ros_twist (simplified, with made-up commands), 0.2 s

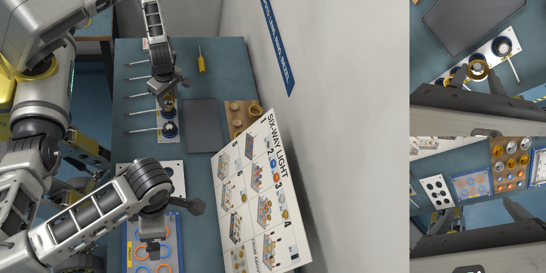R 301 -390 311, 0 0 -100, 0 -100 0, 110. L 360 133 83, 10 1 -100, -75 -66 -8, 47. Base. Camera 318 -680 1081, 12 55 -83, 99 -11 7

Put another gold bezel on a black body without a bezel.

right_twist: {linear: {x: 0.000, y: 0.000, z: 0.000}, angular: {x: 0.00, y: 0.00, z: 0.00}}
right_gripper: {position: 0.110}
left_twist: {linear: {x: -0.002, y: 0.027, z: -0.028}, angular: {x: -0.12, y: 0.00, z: 0.00}}
left_gripper: {position: 0.043}
cmd_vel: {linear: {x: 0.000, y: 0.000}, angular: {z: 0.00}}
